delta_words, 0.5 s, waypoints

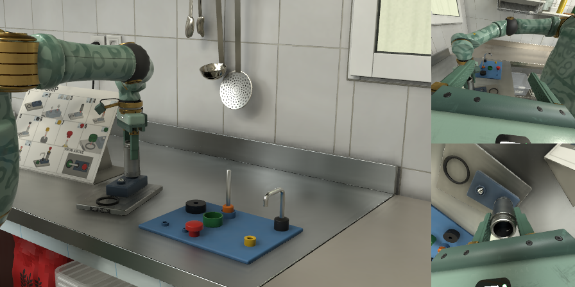R -237 425 1599, -1 100 -1, -45 0 89, 43. L -495 196 1589, 80 7 -60, -60 12 -79, 110. Base. Camera 546, 0 24 97, 100 -1 0

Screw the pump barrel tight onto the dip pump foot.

R right 1 cw 59 tipright 1 close 6 L right 1 B500500500
